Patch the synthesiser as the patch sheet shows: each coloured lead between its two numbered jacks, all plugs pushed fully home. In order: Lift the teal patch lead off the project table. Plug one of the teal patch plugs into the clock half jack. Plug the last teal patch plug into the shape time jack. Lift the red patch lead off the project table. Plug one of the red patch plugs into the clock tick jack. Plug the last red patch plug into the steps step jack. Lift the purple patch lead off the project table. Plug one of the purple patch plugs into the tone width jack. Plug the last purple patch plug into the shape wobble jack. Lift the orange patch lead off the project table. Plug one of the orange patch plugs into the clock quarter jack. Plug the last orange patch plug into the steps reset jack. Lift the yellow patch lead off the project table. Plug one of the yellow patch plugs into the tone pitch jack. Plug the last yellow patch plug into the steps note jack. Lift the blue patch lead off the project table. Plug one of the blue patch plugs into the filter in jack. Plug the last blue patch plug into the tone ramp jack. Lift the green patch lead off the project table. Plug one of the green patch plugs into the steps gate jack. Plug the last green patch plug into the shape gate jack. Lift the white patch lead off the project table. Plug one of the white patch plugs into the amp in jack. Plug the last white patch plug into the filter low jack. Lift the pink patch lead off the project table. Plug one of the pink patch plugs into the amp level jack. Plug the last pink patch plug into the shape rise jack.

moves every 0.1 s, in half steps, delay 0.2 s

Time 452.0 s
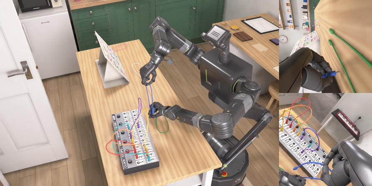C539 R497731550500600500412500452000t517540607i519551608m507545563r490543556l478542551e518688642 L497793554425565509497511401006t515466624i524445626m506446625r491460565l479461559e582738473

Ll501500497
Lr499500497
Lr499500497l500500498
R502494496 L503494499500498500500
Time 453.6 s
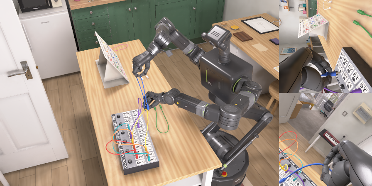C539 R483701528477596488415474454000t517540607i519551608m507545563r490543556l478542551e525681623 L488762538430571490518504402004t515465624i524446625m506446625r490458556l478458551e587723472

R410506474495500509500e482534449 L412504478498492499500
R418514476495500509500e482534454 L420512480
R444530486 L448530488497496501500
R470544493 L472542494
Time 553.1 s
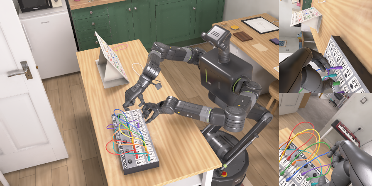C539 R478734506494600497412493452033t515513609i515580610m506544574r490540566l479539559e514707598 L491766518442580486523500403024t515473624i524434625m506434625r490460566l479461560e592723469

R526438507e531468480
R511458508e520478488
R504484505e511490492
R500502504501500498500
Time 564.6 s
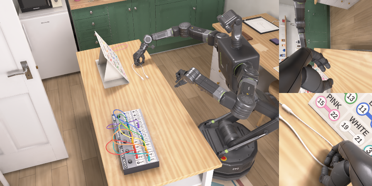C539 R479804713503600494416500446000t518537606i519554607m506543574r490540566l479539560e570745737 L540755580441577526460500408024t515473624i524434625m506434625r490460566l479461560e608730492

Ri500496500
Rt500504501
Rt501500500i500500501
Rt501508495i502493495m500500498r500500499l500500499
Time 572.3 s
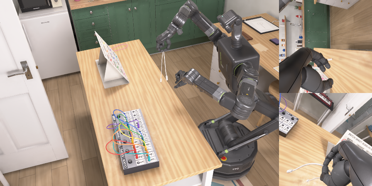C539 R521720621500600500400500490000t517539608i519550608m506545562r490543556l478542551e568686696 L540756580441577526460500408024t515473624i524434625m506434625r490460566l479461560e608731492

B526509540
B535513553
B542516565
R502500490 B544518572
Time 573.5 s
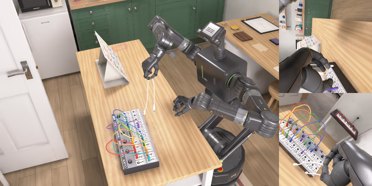C539 R500721549501600501412501453000t517539608i519551608m506545562r490543556l478542551e516685640 L533756518436577502498501400024t515473624i524434625m506434625r490460566l479461560e631730465

hold
hold
hold
hold
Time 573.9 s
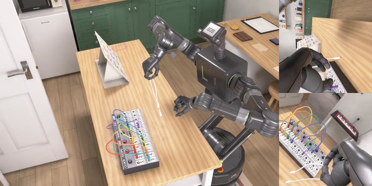C539 R501720549500600500412500452000t517539608i519551608m506545562r490543556l478542551e515685639 L534756519436577501499500400024t515473624i524434625m506434625r490460566l479461560e631730465

hold
hold
hold
hold
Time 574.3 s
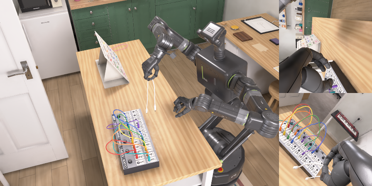C539 R501720548500600500412501452000t517539608i519551608m506545562r490543556l478542551e515685639 L534756518436577501499500400024t515473624i524434625m506434625r490460566l479461560e631730465

hold
hold
hold
hold
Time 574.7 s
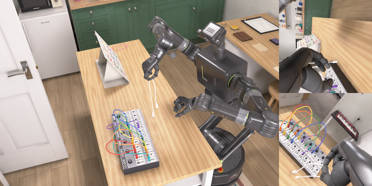C539 R500720548500600500412501452000t517539608i519551608m506545562r490543556l478542551e515685639 L533756518436577501499500400024t515473624i524434625m506434625r490460566l479461560e631730465

hold
hold
hold
hold
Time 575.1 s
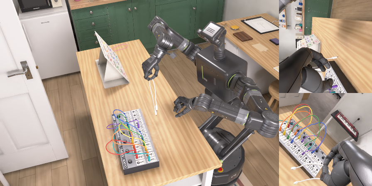C539 R501720549500600500412501452000t517539608i519551608m506545562r490543556l478542551e515685639 L533756518436577501499500400024t515473624i524434625m506434625r490460566l479461560e631730465

hold
hold
hold
hold
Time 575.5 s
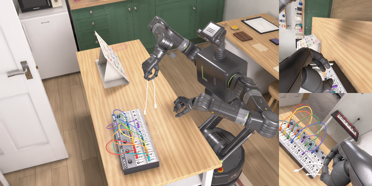C539 R501720549500600500412501452000t517539608i519551608m506545562r490543556l478542551e515685639 L533756518436577501499500400024t515473624i524434625m506434625r490460566l479461560e631730465

R504518502 L492512523499496502500
R505534503 L483524545500494504500
R503534504 L473536567499490506500
R500522504 L467542580499488506500e444480507
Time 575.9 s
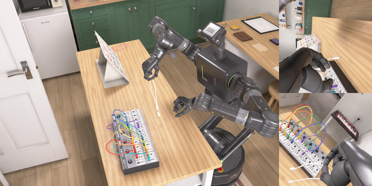C539 R501723548500600501412501452000t517539608i519551608m506545562r490543556l478542551e514686639 L532758520435576500501500400024t515473624i524434625m506434625r490460566l479461560e629730465

R501516503 L467544587498486508500
R501514503 L467544587500486509500
R501514503 L467544587500488509500
R499512502 L467544587500488509500
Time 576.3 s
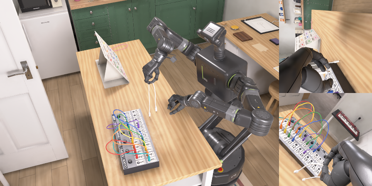C539 R501727548500600500412501452000t517539608i519551608m506545562r490543556l478542551e513687639 L526765533433574494508499400024t515473624i524434625m506434625r490460566l479461560e619727466

R499512502 L467546587500488509500
R499512502 L467544584500486509500
R499510502 L472534569501488507500
R501508503 L481522549501492507500
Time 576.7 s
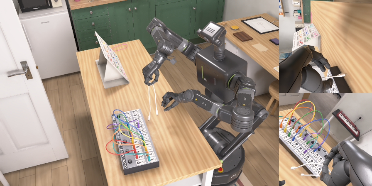C539 R501729548500600500412501452000t517539608i519551608m506545562r490543556l478542551e512688639 L518774550430570487517499401024t515473624i524434625m506434625r490460566l479461560e600727471

L491512525
R503502499499500502500 L498506508499498502500
L502502501
hold
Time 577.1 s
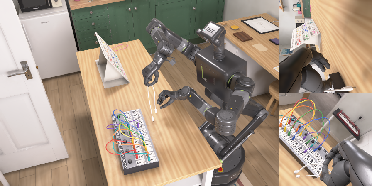C539 R500731549501600500412501452000t517539608i519551608m506545562r490543556l478542551e512689639 L513779561428567483523500403024t515473624i524434625m506434625r490460566l479461560e587737476

hold
hold
R504500505
R505500507 L503502504
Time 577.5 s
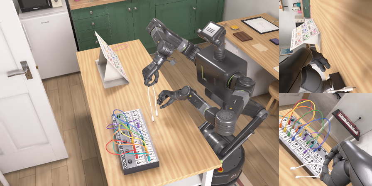C539 R500731548500600500412500452000t517539608i519551608m506545562r490543556l478542551e512689639 L513779561428567482523500403024t515473624i524434625m506434625r490460566l479461560e587737477

R505500507 L504502505
hold
hold
hold
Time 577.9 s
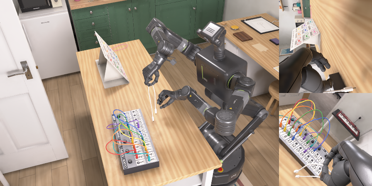C539 R501731549500600500412500452000t517539608i519551608m506545562r490543556l478542551e512689640 L513779561428567483523500403024t515473624i524434625m506434625r490460566l479461560e586737477

hold
hold
hold
hold
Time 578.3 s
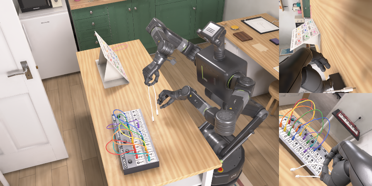C539 R501731549500600500412500452000t517539608i519551608m506545562r490543556l478542551e512689640 L513779561428567483523500403024t515473624i524434625m506434625r490460566l479461560e586737477

hold
hold
hold
hold
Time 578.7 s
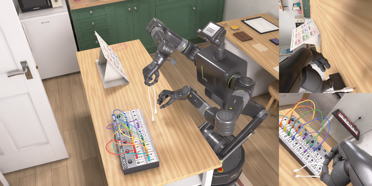C539 R501731549500600500412500452000t517539608i519551608m506545562r490543556l478542551e512689640 L513779561428567482523500403024t515473624i524434625m506434625r490460566l479461560e586737477

hold
hold
hold
hold
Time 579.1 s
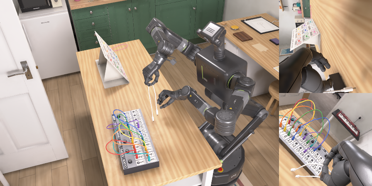C539 R501731549500600500412500452000t517539608i519551608m506545562r490543556l478542551e512689640 L513779561428567482523500403024t515473624i524434625m506434625r490460566l479461560e586737477

hold
hold
hold
hold
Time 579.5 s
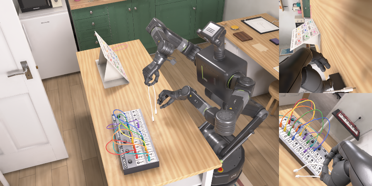C539 R501731549500600500412500452000t517539608i519551608m506545562r490543556l478542551e512689640 L513779561428567482523500403024t515473624i524434625m506434625r490460566l479461560e586737477

hold
hold
hold
hold
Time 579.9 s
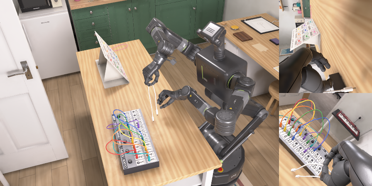C539 R501731549500600500412500452000t517539608i519551608m506545562r490543556l478542551e512689640 L513779561428567482523500403024t515473624i524434625m506434625r490460566l479461560e586737477

hold
hold
hold
hold
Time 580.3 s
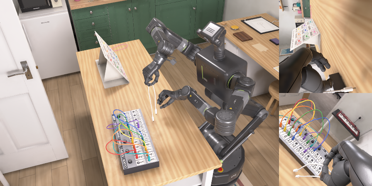C539 R501731549500600500412500452000t517539608i519551608m506545562r490543556l478542551e512689640 L513779561428567482523500403024t515473624i524434625m506434625r490460566l479461560e586737477

hold
hold
hold
hold
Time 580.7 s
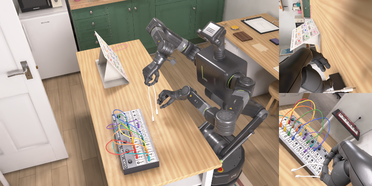C539 R501731549500600500412500452000t517539608i519551608m506545562r490543556l478542551e512689640 L513779561428567482523500403024t515473624i524434625m506434625r490460566l479461560e586737477

hold
hold
hold
hold
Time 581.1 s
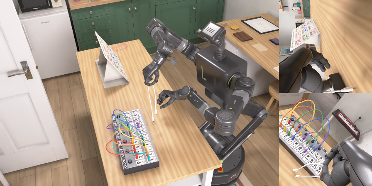C539 R501731549500600500412500452000t517539608i519551608m506545562r490543556l478542551e512689640 L513779561428567482523500403024t515473624i524434625m506434625r490460566l479461560e586737477

hold
hold
hold
hold
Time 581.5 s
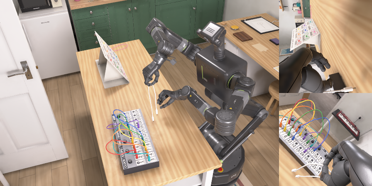C539 R501731549500600500412500452000t517539608i519551608m506545562r490543556l478542551e512689640 L513779561428567482523500403024t515473624i524434625m506434625r490460566l479461560e586737477

hold
hold
L492510489496500498500
L482522479491500495500
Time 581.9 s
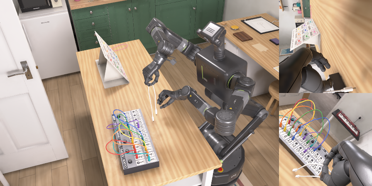C539 R501731549500600500412500452000t517539608i519551608m506545562r490543556l478542551e512689640 L513779561428567482523500403024t515473624i524434625m506434625r490460566l479461560e586737477

L472532467488500493500
L466538462487500491500
L465538463489500492500
L469534472491500495500
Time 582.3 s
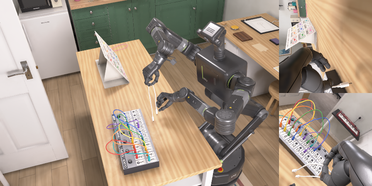C539 R501731549500600500412500452000t517539608i519551608m506545562r490543556l478542551e512689640 L510783557430568479523494403024t515473624i524434625m506434625r490460566l479461560e586736477

L475530482
L481526490
L485518494498500499500
L490512497
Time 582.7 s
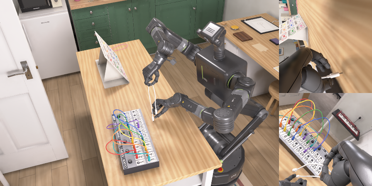C539 R501731549500600500412500452000t517539608i519551608m506545562r490543556l478542551e512689640 L503790550433570475523487404024t515473624i524434625m506434625r490460566l479461560e584735478

hold
hold
L502502501
Le499492502
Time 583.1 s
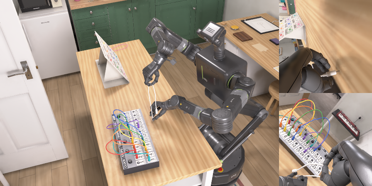C539 R501731549500600500412500452000t517539608i519551608m506545562r490543556l478542551e512689640 L501793549433570474523486404024t515473624i524434625m506434625r490460566l479461560e583736479

hold
hold
hold
hold
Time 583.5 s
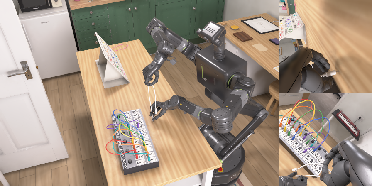C539 R501731549500600500412500452000t517539608i519551608m506545562r490543556l478542551e512688640 L501793549433570474523486404024t515473624i524434625m506434625r490460566l479461560e583735479

hold
hold
hold
hold
